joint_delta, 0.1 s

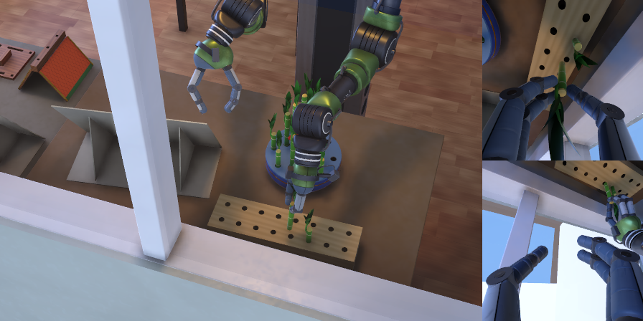R joints -20 20 115 -36 -86 -102, 658 -71 426, 59 28 -75, -52 85 -9, 41, tips 0 -29 146, 12 28 147, -12 28 147. L joints -8 24 78 -14 -62 -143, 687 140 194, 7 -16 -98, 92 40 0, 9, tips 0 13 146, 12 -15 147, -12 -9 147. Torso joints 732. Base. Camera 1700 464 1602, -59 -27 -76, -39 92 -2

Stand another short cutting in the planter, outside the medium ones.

R500500501500500500501t500499500i500500500m500500500 L493444593486456511491t500497499i500503499m500501500 B500500500
